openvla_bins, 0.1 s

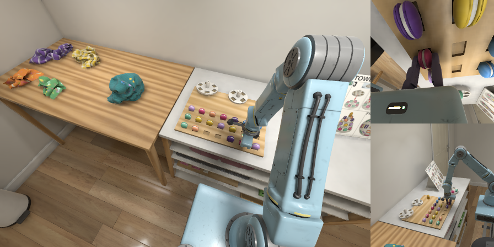R 290 82 776, 1 58 82, 35 -77 54, 24. Base. Camera 712, 0 -57 -82

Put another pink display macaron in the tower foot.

128 124 122 128 128 128 64 128 128 128
